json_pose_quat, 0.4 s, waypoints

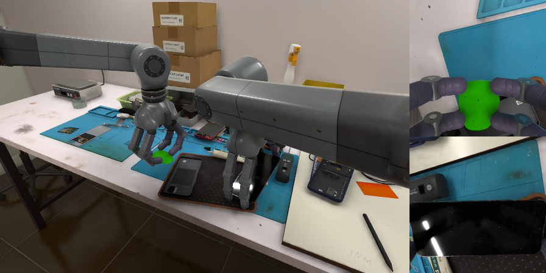R 629 203 47, 27 -5 -96, -95 -18 -26, 151, tips 22 -90 174, 22 91 174, -22 91 174, -22 -90 174. L 486 429 47, 0 0 -100, 99 14 0, 24, tips 22 22 155, 22 -21 155, -22 -23 157, -22 24 156. Camera 219 -45 422, 59 63 -50, 73 -68 1
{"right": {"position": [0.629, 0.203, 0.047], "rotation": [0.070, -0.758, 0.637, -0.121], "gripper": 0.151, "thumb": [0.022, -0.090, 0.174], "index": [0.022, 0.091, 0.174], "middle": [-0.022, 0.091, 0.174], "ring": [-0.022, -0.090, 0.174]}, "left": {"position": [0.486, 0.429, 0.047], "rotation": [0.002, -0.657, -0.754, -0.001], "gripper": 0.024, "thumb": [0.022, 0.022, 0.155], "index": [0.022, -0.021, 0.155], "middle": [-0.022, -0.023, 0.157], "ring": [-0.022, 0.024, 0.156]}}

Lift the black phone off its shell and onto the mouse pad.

{"right": {"position": [0.638, 0.182, 0.045], "rotation": [0.069, -0.750, 0.646, -0.126], "gripper": 0.146, "thumb": [0.022, -0.087, 0.175], "index": [0.022, 0.085, 0.176], "middle": [-0.022, 0.083, 0.177], "ring": [-0.022, -0.084, 0.176]}, "left": {"gripper": 0.009, "thumb": [0.022, 0.021, 0.154], "index": [0.022, -0.017, 0.154], "middle": [-0.022, -0.016, 0.154], "ring": [-0.022, 0.017, 0.154]}}
